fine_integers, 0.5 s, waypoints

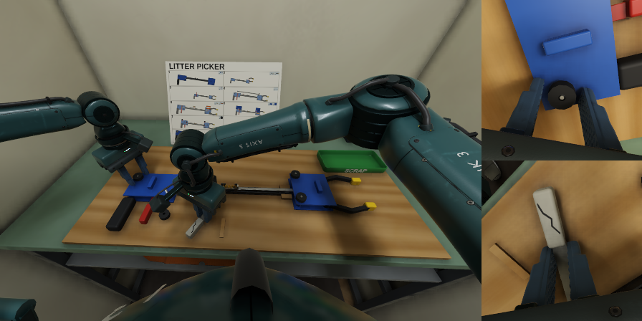R 347 107 28, -3 2 -100, 47 88 0, 14. L 448 317 57, 0 0 -100, -89 46 0, 37. Base. Head 2 43. Camera 112 4 442, 73 3 -68, 4 -100 0
34729,10674,2806,-7512,-30110,-162,1369,44758,31702,5658,16365,-26813,-2,3724,0,0,0,411,7511

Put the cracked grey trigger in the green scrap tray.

34738,10662,2865,-7521,-30108,-173,22,44784,31700,5619,28397,-13481,8,3724,-8,1,0,414,7511
